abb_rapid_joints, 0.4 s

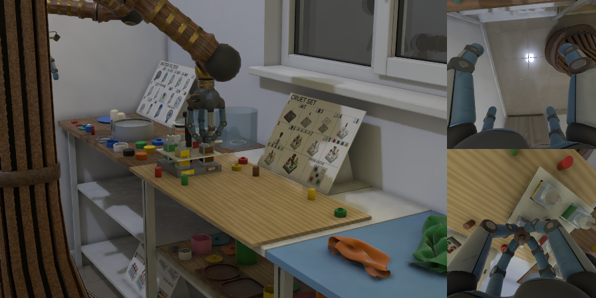R joints 33 52 -101 101 50 -89 -4, 551 -8 135, 0 0 -100, 23 97 0, 28, tips 0 -23 177, 24 -3 178, 5 24 178, -23 4 177. L joints 21 68 101 130 -66 -96 -21, 111 655 309, 0 0 -100, 66 -75 0, 195, tips 0 110 179, 110 0 179, 0 -110 179, -110 0 179. Torso joints 561. Base. Camera -548 -2062 698, 48 84 -25, 87 -49 0
T_ROB_R: MoveAbsJ [32.7,51.7,-100.7,101.2,50.3,-88.8,-4.2], vmax, fine, tool0;
T_ROB_R: g_MoveTo 27.8;
T_ROB_R: Set_thumb [0.0,-23.2,177.5];
T_ROB_R: Set_index [24.2,-3.4,178.0];
T_ROB_R: Set_middle [5.0,24.2,177.6];
T_ROB_R: Set_ring [-22.8,3.9,177.0];
T_ROB_L: MoveAbsJ [20.6,67.9,100.7,130.5,-66.1,-96.5,-20.5], vmax, fine, tool0;
T_ROB_L: g_MoveTo 195.4;
T_ROB_L: Set_thumb [0.0,109.7,178.9];
T_ROB_L: Set_index [109.7,0.0,178.9];
T_ROB_L: Set_middle [0.0,-109.8,178.8];
T_ROB_L: Set_ring [-109.8,0.0,178.8];
Set_torso [560.7];
Set_base [0.0,0.0,0.0];

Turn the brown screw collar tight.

T_ROB_R: MoveAbsJ [32.7,51.5,-100.6,101.4,50.1,-89.0,-3.3], vmax, fine, tool0;
T_ROB_R: g_MoveTo 33.6;
T_ROB_R: Set_thumb [0.0,-26.8,177.9];
T_ROB_R: Set_index [27.3,-3.2,178.4];
T_ROB_R: Set_middle [4.9,27.7,178.1];
T_ROB_R: Set_ring [-25.3,4.6,177.3];
